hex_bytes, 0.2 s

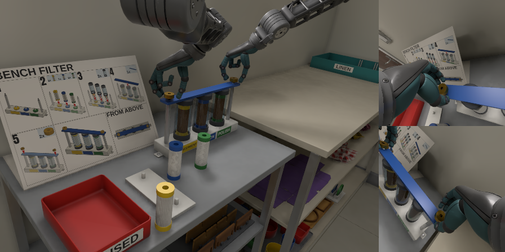R 185 284 1012, 0 100 0, -92 0 40, 39, tips 15 20 124, 23 73 125, 6 73 125, -10 42 62. L -32 285 793, 0 100 0, 98 0 -17, 38, tips 15 -21 124, 24 -74 125, 6 -75 125, -10 -41 63. Base. Camera 487, 4 44 90, 100 -9 0

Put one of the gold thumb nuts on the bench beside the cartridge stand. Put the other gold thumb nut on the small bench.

7FD8087FE80E805D189AD7FF8128068008008008008008008007EC81C80780A8057FE7ECD4299D800800800800800800800800800800809810800800800
